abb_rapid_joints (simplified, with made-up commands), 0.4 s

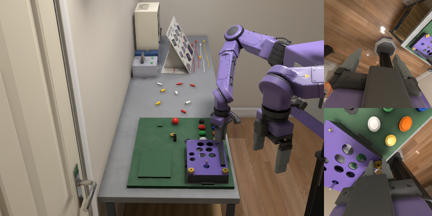R joints 110 85 34 138 -95 -78 141, 296 -294 77, 0 0 -100, -87 -49 0, 24. L joints 162 42 30 112 -18 -93 65, 439 242 392, 0 0 -100, 0 -100 0, 94. Torso joints 828. Base. Camera 939 897 982, -27 -83 -49, -95 32 -2
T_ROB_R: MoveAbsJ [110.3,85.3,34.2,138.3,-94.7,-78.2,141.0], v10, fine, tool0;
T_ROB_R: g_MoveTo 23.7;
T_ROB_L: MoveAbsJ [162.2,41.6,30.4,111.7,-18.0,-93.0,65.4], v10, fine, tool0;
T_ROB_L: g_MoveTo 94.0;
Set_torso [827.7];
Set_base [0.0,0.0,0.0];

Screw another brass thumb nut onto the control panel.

T_ROB_R: MoveAbsJ [110.5,84.9,34.1,138.1,-94.6,-78.0,151.3], v10, fine, tool0;
T_ROB_R: g_MoveTo 0.2;
T_ROB_L: MoveAbsJ [162.1,41.6,30.4,111.6,-18.0,-93.0,65.3], v10, fine, tool0;
Set_base [-0.2,0.0,0.0];
